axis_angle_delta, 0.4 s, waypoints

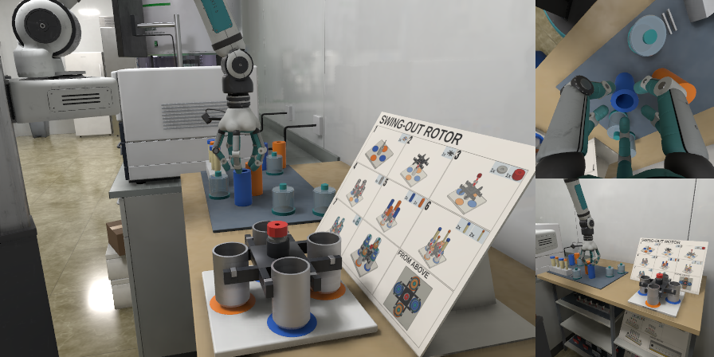R 450 -122 117, 0 0 -100, 93 -37 0, 56, tips 0 -36 147, 34 -11 147, 21 29 146, -21 29 147, -34 -11 147. Base. Camera -87 -1059 376, 53 80 -27, 83 -56 -3

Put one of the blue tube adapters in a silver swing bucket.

position: 0.0 -0.1 -1.4; rotation: -0.05 -0.86 0.51 0.1; gripper: 2.9; thumb: 0.0 1.0 0.0; index: -0.8 0.3 0.0; middle: -0.5 -0.6 0.0; ring: 0.5 -0.6 0.0; little: 1.0 0.3 0.0
base: 0.0 0.0 0.0
